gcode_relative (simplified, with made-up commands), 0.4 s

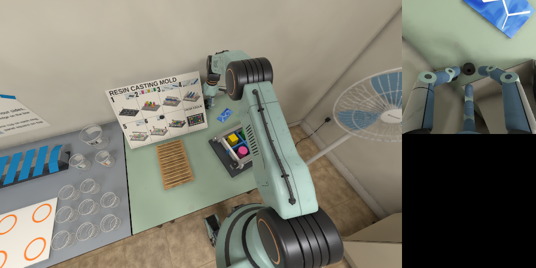R 645 -67 842, 3 11 -99, -54 84 7, 40, tips 0 -28 147, 25 14 147, -24 14 147. Base. Camera 38 187 1515, 51 -18 -84, -33 -94 0

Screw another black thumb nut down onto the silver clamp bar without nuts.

G91 G1 X-0.7 Y-1.9 Z-19.5 A-0.1 B-0.2 C-0.2 S39.6
